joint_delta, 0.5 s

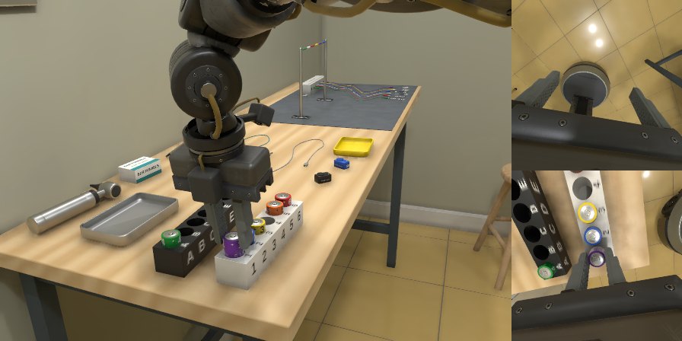R joints 110 16 105 80 64 28 126, 437 -657 64, -13 -12 -98, -68 73 0, 25. L joints 140 -10 -133 82 -41 55 -172, 527 -8 218, 0 0 -100, 0 -100 0, 110. Torso joints 596. Camera 581 -164 342, -32 -88 -35, -93 36 -4

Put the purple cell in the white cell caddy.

R489501507502494489499475
